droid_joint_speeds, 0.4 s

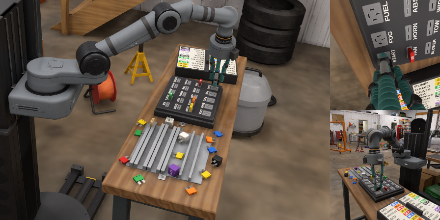R joints -11 -12 52 46 -17 90 63, 672 273 81, 4 19 -98, -93 -35 -10, 33. Torso joints 732. Base. Camera 499 -1274 927, -1 83 -55, 99 8 11

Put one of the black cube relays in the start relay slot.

[0.08, -0.05, -0.06, 0.16, 0.16, -0.17, 0.00, 0.81, 0.000, 0.000, 0.000, 0.000]
